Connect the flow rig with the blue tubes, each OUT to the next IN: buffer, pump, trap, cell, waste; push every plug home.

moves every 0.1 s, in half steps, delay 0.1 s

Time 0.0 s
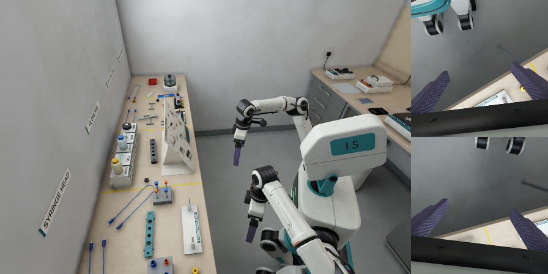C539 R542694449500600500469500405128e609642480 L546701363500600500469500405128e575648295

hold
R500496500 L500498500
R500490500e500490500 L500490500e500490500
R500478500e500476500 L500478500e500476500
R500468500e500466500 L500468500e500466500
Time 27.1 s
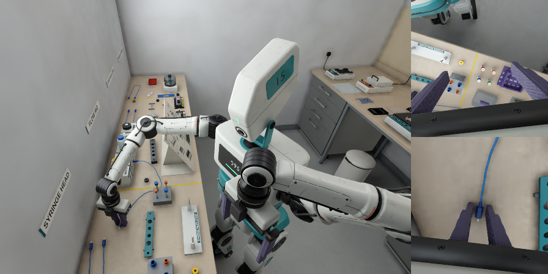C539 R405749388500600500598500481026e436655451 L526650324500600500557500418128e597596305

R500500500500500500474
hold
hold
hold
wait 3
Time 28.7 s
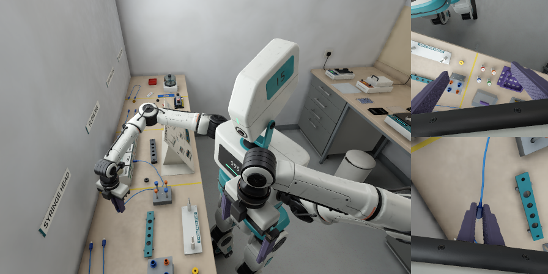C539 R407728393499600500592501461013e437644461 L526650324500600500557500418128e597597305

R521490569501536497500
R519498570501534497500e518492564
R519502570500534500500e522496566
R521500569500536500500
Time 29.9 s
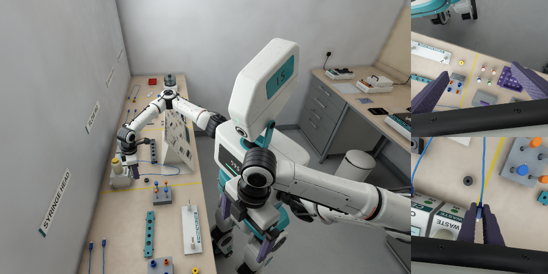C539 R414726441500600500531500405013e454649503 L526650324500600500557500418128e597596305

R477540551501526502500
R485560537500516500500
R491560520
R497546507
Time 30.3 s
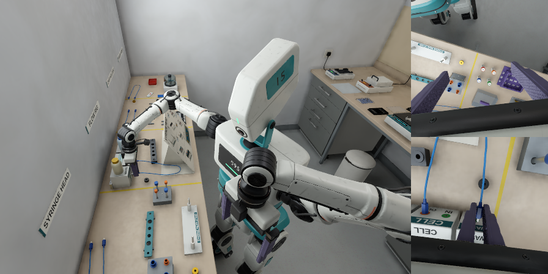C539 R410734451500600500515500401013e458652507 L526650324500600500557500418128e597596305

R500524500
R499508498
hold
hold
R495500499
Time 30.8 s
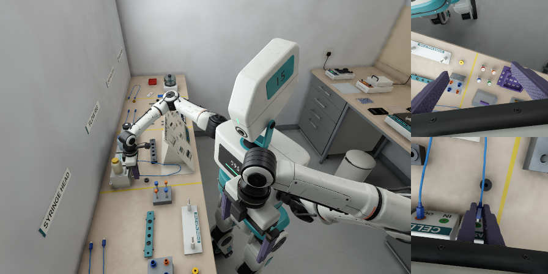C539 R410740452500600500514500401013e457653507 L526650324500600500557500418128e597596305

R488500500502502499500
R487500498
R489500497500500500500
R490500499
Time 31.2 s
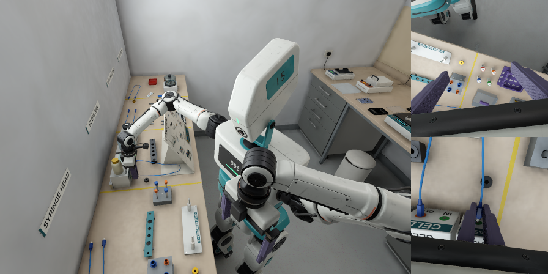C539 R408740451500600500514500401013e456653505 L526650324500600500557500418128e597596305

R487500498
R485500498499500503500
R485500498
R485500498499500505500
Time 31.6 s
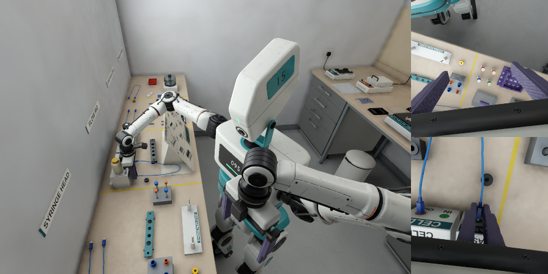C539 R407740451501600500514500401013e455652504 L526650324500600500557500418128e597596305

hold
hold
R477500497500500507500
R472502496498500508500
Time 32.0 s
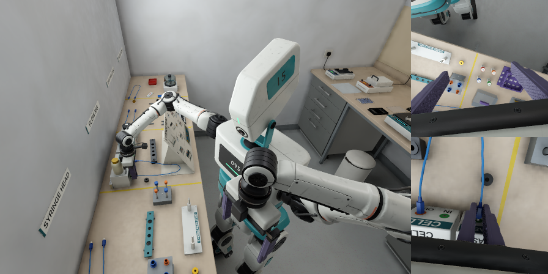C539 R407740451501600500514500401013e455652504 L526650324500600500557500418128e597596305

R466502495499500510500
R462502495497500511500
R462502495
R459502494497502511500
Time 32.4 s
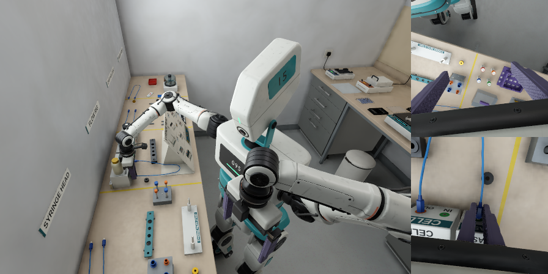C539 R406740451500600500514500401013e455652504 L527650324500600500557500418128e597596305

R464502494
R464502494498500513500
hold
hold
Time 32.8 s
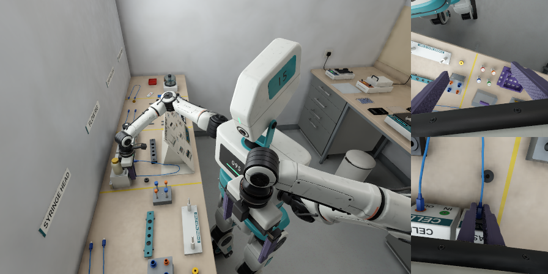C539 R405740451499600501514501401013e454652503 L527650324500600500557500418128e597596305

hold
R465502496497500511500
R475502497498500508500
R485500498499500505500
R495500499499500503500
R504500500498500501500
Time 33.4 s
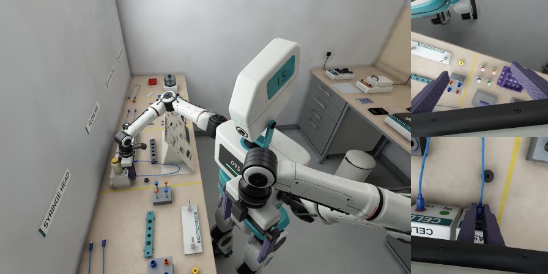C539 R405740451499600501514501401013e454652503 L526650324500600500557500418128e597596305

R504498500499500498500
R504498500499500498500
hold
R505500501
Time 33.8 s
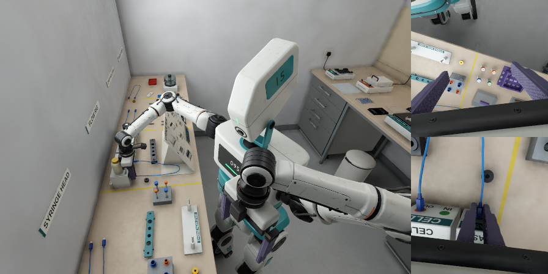C539 R405740451500600500514500401013e455653504 L526650324500600500557500418128e597596305

R505498501500500500513
hold
hold
hold
